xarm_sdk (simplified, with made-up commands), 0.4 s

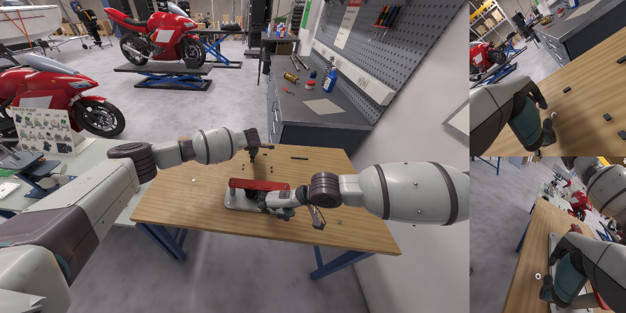R 467 -111 51, 0 -1 -100, 29 96 -1, 12, tips 24 35 133, 26 81 136, 9 54 93. L 824 -12 21, 0 -1 -100, -100 -2 0, 13, tips 24 -35 133, 26 -81 135, 8 -54 93. Base. Camera 157 10 670, 71 9 -70, 12 -99 0
right.set_servo_cartesian([467.4, -110.9, 50.6, -179.6, 0.4, 162.9])
right.set_gripper_position(88)
right.move_thumb(24.3, 35.2, 132.9)
right.move_index(26.0, 81.3, 135.6)
right.move_middle(8.5, 54.3, 93.2)
left.set_servo_cartesian([824.3, -11.8, 21.2, -179.7, -0.3, -88.9])
left.set_gripper_position(91)
left.move_thumb(24.2, -34.7, 133.5)
left.move_index(25.9, -81.4, 135.1)
left.move_middle(8.3, -54.1, 93.0)
base.move(0.0, 0.0, 0.0)

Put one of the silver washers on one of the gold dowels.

right.set_servo_cartesian([467.5, -110.9, 50.8, -179.6, 0.4, 162.8])
right.move_thumb(24.5, 34.8, 132.1)
right.move_index(26.0, 81.2, 135.6)
right.move_middle(8.5, 53.7, 92.7)
left.set_servo_cartesian([827.8, -20.9, 3.6, -179.7, -0.3, -88.9])
left.set_gripper_position(88)
left.move_thumb(24.3, -34.6, 133.5)
left.move_index(25.8, -82.2, 135.3)
left.move_middle(8.3, -54.2, 93.4)
base.move(-0.1, -0.1, 0.0)
